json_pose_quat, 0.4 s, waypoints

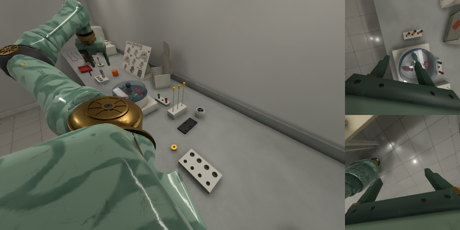R 198 -677 196, 0 0 -100, 0 -100 0, 110. L 44 818 308, 4 31 -95, 99 -12 1, 65. Base. Head 65 43. Camera 121 75 528, 31 66 -68, 91 -42 0
{"right": {"position": [0.198, -0.677, 0.196], "rotation": [0.000, 1.000, 0.000, -0.001], "gripper": 0.110}, "left": {"position": [0.044, 0.818, 0.308], "rotation": [0.101, -0.740, -0.654, -0.120], "gripper": 0.065}, "base": [0.000, 0.000, 0.000], "head": [1.132, 0.751]}

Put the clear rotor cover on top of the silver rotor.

{"right": {"position": [0.198, -0.677, 0.197]}, "left": {"position": [0.043, 0.819, 0.309], "rotation": [0.105, -0.739, -0.655, -0.120]}}
